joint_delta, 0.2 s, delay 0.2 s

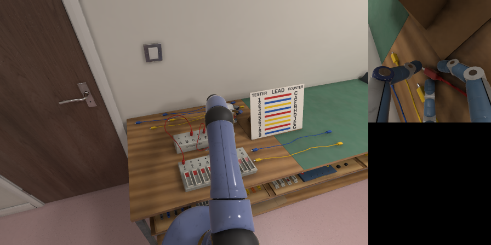R joints 14 68 -10 55 -46 44 -88, 682 -375 822, 14 -71 -69, -15 68 -72, 29, tips 0 -23 147, 20 11 147, -20 11 146. Torso joints 480. Base. Head -15 44. Camera 19 129 1509, 70 -19 -69, -26 -97 0

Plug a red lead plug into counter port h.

R500500500500500500500485t500509500i493496500m506497500 B500500500
